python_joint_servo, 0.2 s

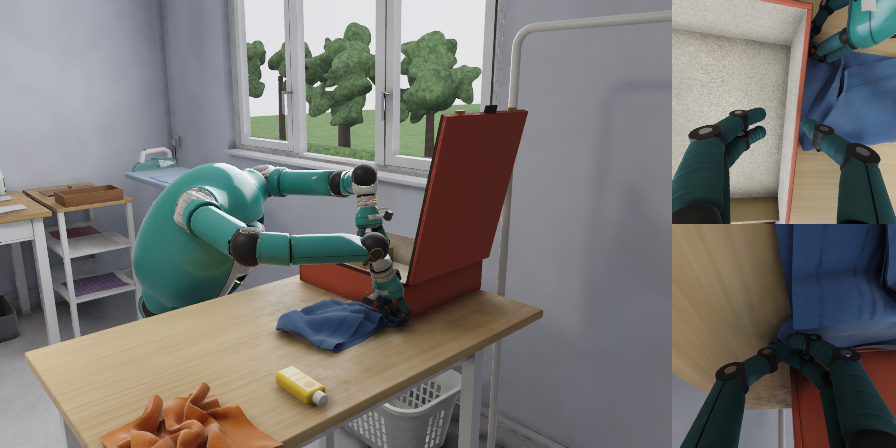R joints 95 65 -60 67 -81 70 53, 680 -264 22, 21 34 -92, -84 54 1, 0, tips 0 -3 144, 12 10 145, -12 6 146. L joints 121 19 -59 61 -100 90 -51, 582 -142 140, 15 -22 -96, -49 -86 12, 40, tips 0 29 146, 12 -28 147, -12 -28 147. Torso joints 356. Base. Camera 909 -1606 624, -27 93 -25, 96 28 -1
right.servo_j([1.666, 1.126, -1.056, 1.164, -1.408, 1.225, 0.929])
right.gripper.move(0.000)
right.move_thumb(0.000, -0.003, 0.144)
right.move_index(0.012, 0.010, 0.145)
right.move_middle(-0.012, 0.006, 0.146)
left.servo_j([2.115, 0.326, -1.028, 1.066, -1.747, 1.565, -0.897])
left.gripper.move(0.040)
left.move_thumb(0.000, 0.029, 0.146)
left.move_index(0.012, -0.028, 0.147)
left.move_middle(-0.012, -0.028, 0.147)
torso.move(0.356)
base.move(0.000, 0.000, 0.000)

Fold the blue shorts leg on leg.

right.servo_j([1.661, 1.135, -1.053, 1.170, -1.406, 1.224, 0.925])
right.move_thumb(0.000, 0.020, 0.129)
right.move_index(0.012, -0.006, 0.137)
right.move_middle(-0.012, -0.017, 0.134)
left.servo_j([2.115, 0.326, -1.028, 1.065, -1.747, 1.565, -0.897])
left.move_thumb(0.000, 0.030, 0.146)
left.move_index(0.012, -0.028, 0.146)
left.move_middle(-0.012, -0.027, 0.147)
